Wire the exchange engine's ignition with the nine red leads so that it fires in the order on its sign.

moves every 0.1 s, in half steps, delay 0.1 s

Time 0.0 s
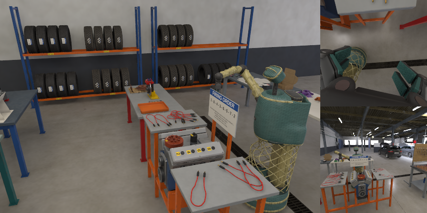C522 R660719891500600499511501599112e751659968

hold
R501496499
R501490499e500490500
R499480499e500480500
R499470499e500470500
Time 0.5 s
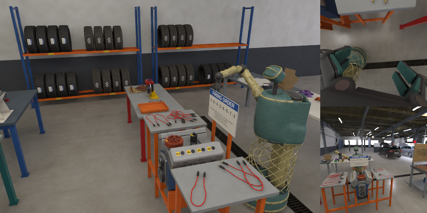C522 R660717891500600499511501599112e751659968

R500464497e500464500
R501454499e500458500
R501446499e501454499
R500450500e501454499
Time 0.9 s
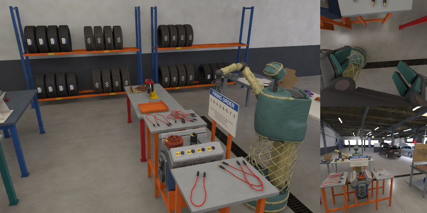C522 R660709891500600499511501599112e751651968

R499456499e500456500
R499460499e500458500
R501460499e500460500
R501456499e500458500
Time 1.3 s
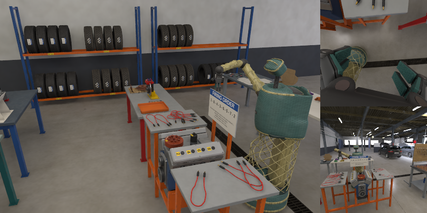C522 R660699891500600499511501599112e751641968

R501454499e500456500
R499458499e500456500
R499458499e500458500
R500460500e500458500
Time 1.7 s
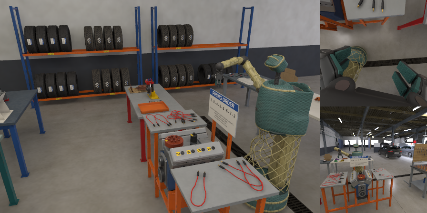C522 R660688891500600499511501599112e751630968

R501458499e500458500
R501458499e500458500
R500458497e500458500
R500458497e500460500
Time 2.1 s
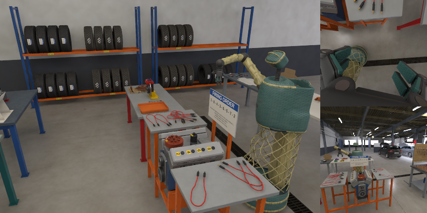C522 R660680891500600499511501599112e751621968

R499460499e500460500
R500460500e500460500
R501458499e500460500
R501458499e500460500
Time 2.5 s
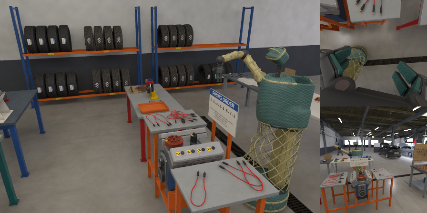C522 R660672891500600499511501599112e751614968

R500460497e500460500
R499462499e500460500
R499462499e500460500
R500462500e500462500
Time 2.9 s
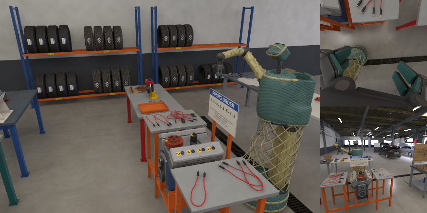C522 R660662891500600499511501599112e751604968

R501466499e499464501
R501472499e497466503
R500484497e499478501
hold
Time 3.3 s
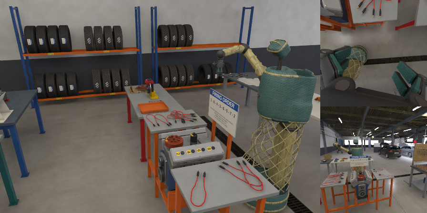C522 R660657891500600499511501599112e751598968

hold
hold
hold
hold
B500500502
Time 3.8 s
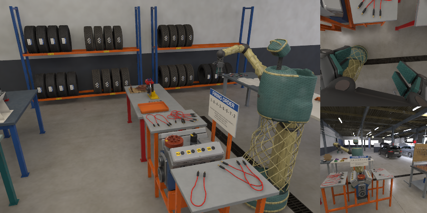C522 R660657891500600499511501599112e751597968

B500500506
B500500512
B500500518
B500500524
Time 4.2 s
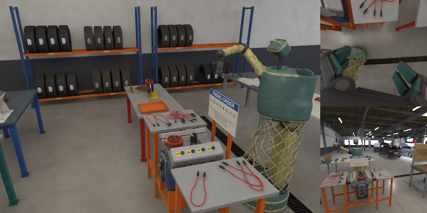C522 R658657888500600499509501600112e745597967

B500500529
B500500535
B500500540
R499498496 B500500546
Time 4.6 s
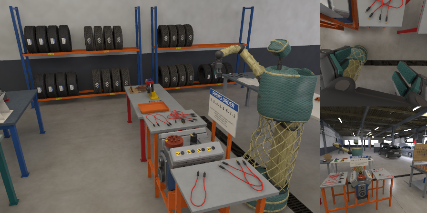C522 R652657877500600499501501600112e734597963

B500500551
B500500557
R500500497 B500500561
B500500565
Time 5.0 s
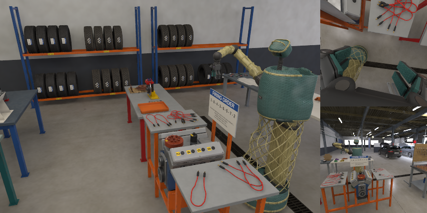C522 R641657851500600499483501599112e703597948

B500500568
B500500572
B500500575
R501498496 B500500578
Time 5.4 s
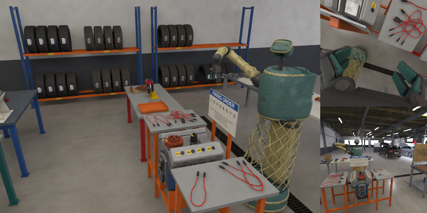C522 R634657819501600499463501593112e675597926

B500500581
B500500582
B500500585
B500500586
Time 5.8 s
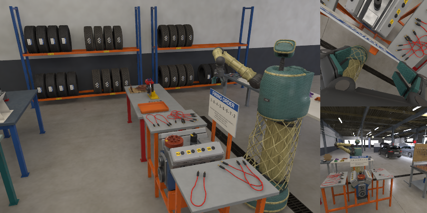C522 R634657784501600500445501583112e654596902

B500500586
B500500586
B500500586
B500500586
